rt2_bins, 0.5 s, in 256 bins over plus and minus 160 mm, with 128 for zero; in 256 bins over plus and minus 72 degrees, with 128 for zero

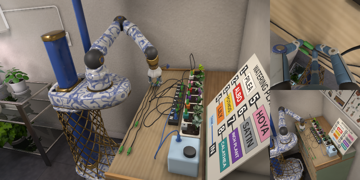R 363 203 37, 1 28 -96, 1 -96 -28, 28, tips 0 -45 147, 9 5 147, -9 5 147. Base. Camera 622 -910 661, -31 81 -50, 95 29 -11

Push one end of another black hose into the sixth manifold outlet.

0 127 125 134 164 128 129 205 128 128 128 128 128 128 128 128 128 128 128 128
